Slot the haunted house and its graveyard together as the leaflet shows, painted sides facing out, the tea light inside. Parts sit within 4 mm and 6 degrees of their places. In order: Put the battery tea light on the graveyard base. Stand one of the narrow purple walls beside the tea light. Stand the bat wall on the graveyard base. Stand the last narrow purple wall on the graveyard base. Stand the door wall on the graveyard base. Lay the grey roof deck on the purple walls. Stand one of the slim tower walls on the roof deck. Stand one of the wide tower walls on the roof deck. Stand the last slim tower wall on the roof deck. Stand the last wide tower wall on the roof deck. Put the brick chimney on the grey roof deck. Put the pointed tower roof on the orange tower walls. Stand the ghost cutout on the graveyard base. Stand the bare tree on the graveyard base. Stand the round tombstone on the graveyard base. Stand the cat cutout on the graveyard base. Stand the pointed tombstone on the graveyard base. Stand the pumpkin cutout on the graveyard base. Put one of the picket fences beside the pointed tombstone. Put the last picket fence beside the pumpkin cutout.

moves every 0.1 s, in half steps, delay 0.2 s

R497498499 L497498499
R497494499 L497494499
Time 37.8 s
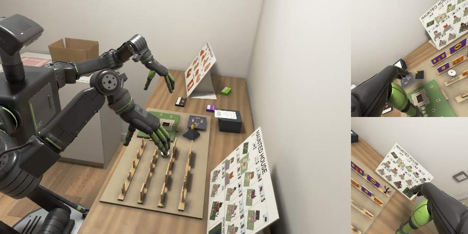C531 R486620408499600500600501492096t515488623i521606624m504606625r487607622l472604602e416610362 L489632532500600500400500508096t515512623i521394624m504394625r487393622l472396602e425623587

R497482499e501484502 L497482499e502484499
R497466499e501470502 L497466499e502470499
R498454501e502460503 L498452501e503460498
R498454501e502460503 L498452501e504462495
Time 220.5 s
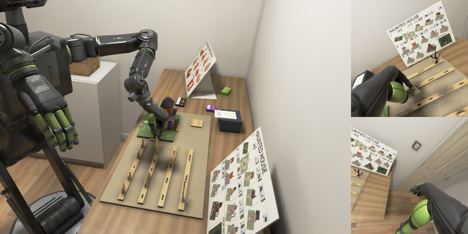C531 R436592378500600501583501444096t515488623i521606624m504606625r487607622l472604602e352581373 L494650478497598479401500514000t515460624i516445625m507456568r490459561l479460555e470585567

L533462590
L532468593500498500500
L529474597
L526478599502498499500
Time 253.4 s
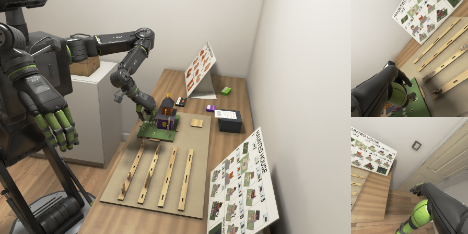C531 R436592378500600500583501444096t515488623i521606624m504606625r487607622l472604602e352581373 L476663504504598519401501515007t515469625i516437625m506457574r490460566l478461560e471591567

L493564497500500500500
L496550500
L498534501e502516485
L498520501
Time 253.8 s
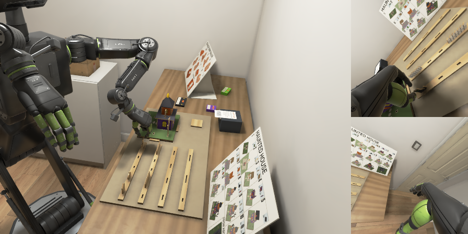C531 R436592378500600501583501444096t515488623i521606624m504606625r487607622l472604602e352581373 L474679502503598520401500515007t515469625i516437625m506457574r490460566l478461560e473598560

L498508501
hold
hold
hold
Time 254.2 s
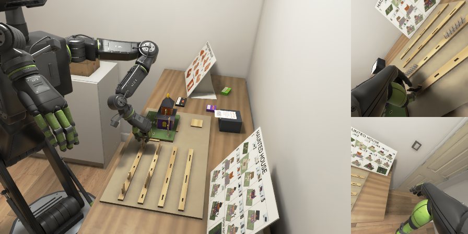C531 R436592378500600501583501444096t515488623i521606624m504606625r487607622l472604602e352581373 L474684502503598520401500515007t515469625i516437625m506457574r490460566l478461560e473599558

hold
hold
L501498502
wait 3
Lt500494500i500504500
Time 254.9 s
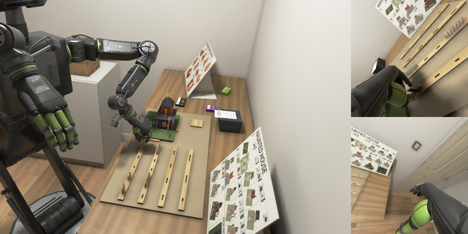C531 R436592378500600501583501444096t515488623i521606624m504606625r487607622l472604602e352581373 L474683502503598520401500515007t515469625i516437625m506457574r490460566l478461560e473599559

hold
Li501504500
Lt500495500i501505500
Lt500495500
Lt500495500i500504500
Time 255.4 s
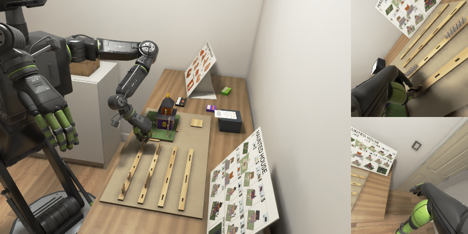C531 R436592378500600501583501444096t515488623i521606624m504606625r487607622l472604602e352581373 L474683502503598520401500515000t515463625i516442625m506457574r490460566l478461560e473599559

Lt499495500i500505500
Lt500496498i500504498m500500499l501500499
Lt501495498i501505498m500500497r500500498l501499498
Lr500500497l501500497
